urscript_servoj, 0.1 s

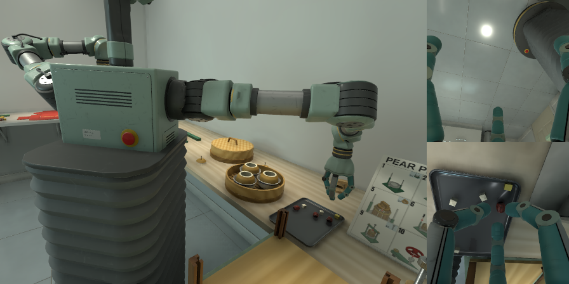R joints 69 106 -94 88 -108 79 -66, 192 -703 97, -4 -4 -100, -91 -42 6, 23, tips 0 -19 147, 17 10 147, -17 10 146. L joints 129 60 -106 120 -105 119 -72, 376 298 351, 0 0 -100, 0 -100 0, 142, tips 0 82 147, 71 -41 147, -71 -41 147. Torso joints 416. Base. Camera -533 -336 490, 94 12 -30, 14 -99 5
servoj([1.2000, 1.8541, -1.6452, 1.5318, -1.8931, 1.3841, -1.1540]) # right
rq_move(214) # right
set_thumb([0.000, -0.019, 0.147]) # right
set_index([0.017, 0.010, 0.147]) # right
set_middle([-0.017, 0.010, 0.146]) # right
servoj([2.2455, 1.0499, -1.8458, 2.0919, -1.8341, 2.0762, -1.2525]) # left
rq_move(0) # left
set_thumb([0.000, 0.082, 0.147]) # left
set_index([0.071, -0.041, 0.147]) # left
set_middle([-0.071, -0.041, 0.147]) # left
set_torso([0.416])
set_base([0.000, 0.000, 0.0000])

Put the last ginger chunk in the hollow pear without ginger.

servoj([1.2099, 1.8173, -1.7450, 1.4582, -1.8379, 1.2719, -1.1576]) # right
rq_move(213) # right
servoj([2.2464, 1.0510, -1.8464, 2.0922, -1.8347, 2.0770, -1.2538]) # left
set_base([0.000, 0.000, -0.0001])
